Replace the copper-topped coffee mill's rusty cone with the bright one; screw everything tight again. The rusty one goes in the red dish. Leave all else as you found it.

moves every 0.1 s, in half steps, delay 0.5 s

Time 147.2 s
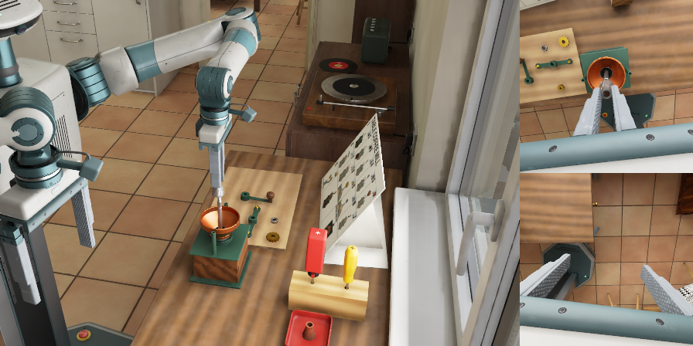C532 R423658423500600500464500407128e341587401 L476701552500600500480500402019e486630636

L496544505
L496540505
hold
hold
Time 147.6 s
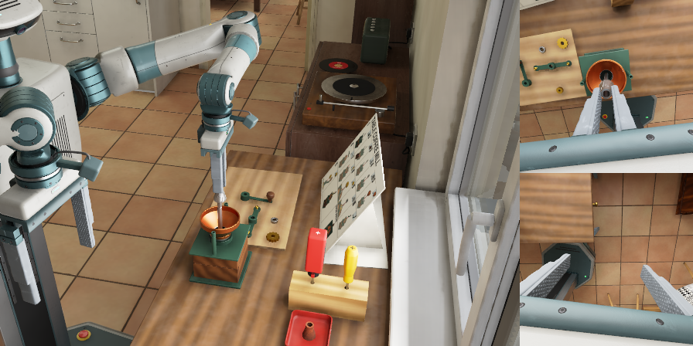C532 R423658423500600500464500407128e341587401 L476705551500600500480500402019e487633635

hold
hold
hold
hold
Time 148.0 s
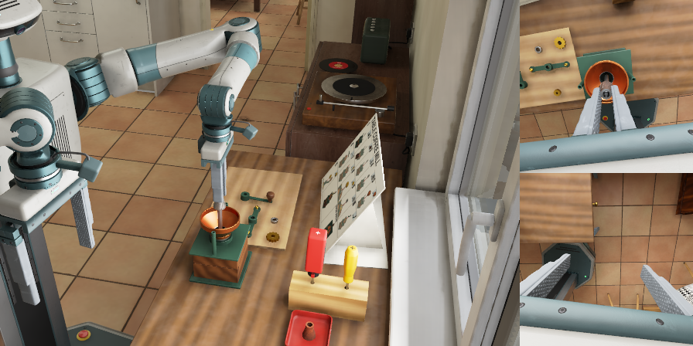C532 R423658423500600500464500407128e341587401 L476712552500600501480501402019e488637635

hold
L498498499
hold
hold
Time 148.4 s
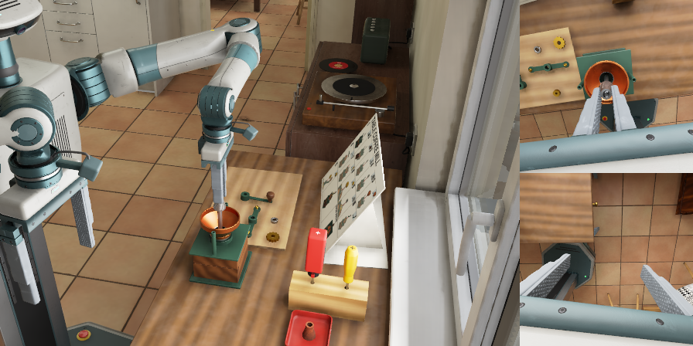C532 R423658423500600500464500407128e340587401 L476712552500600500480500402019e488637635

L498520499
L498542499
L498574499e508542494
L501596498e509554489
L501602498e509556489
L501596498
